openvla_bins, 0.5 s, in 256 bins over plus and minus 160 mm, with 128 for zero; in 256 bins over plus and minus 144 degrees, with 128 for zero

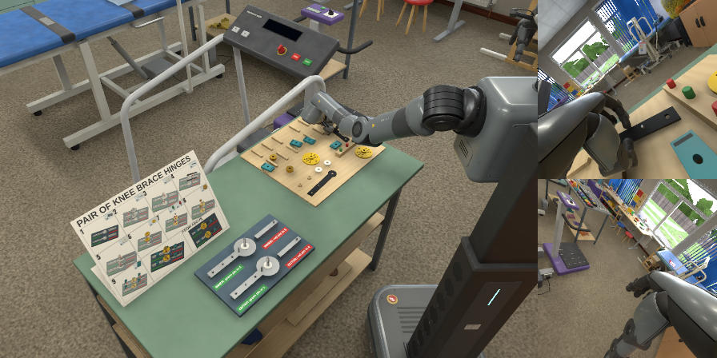R 819 -429 1401, 0 72 69, 34 -66 68, 96, tips 17 -13 122, 29 106 123, 6 107 125, -18 107 121. L 281 -214 1832, 18 54 82, -65 69 -31, 7, tips 17 -29 108, 25 -60 110, 6 -44 64, -13 -42 57. Base. Camera 1142, 0 -72 -70

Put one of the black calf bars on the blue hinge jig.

128 128 128 128 128 128 255 128 128 128 128 128 128 128 128 128 128 128 128 111 110 69 128 125 125 0 128 128 128 128 128 128 128 127 128 128 127 127 128 128 128
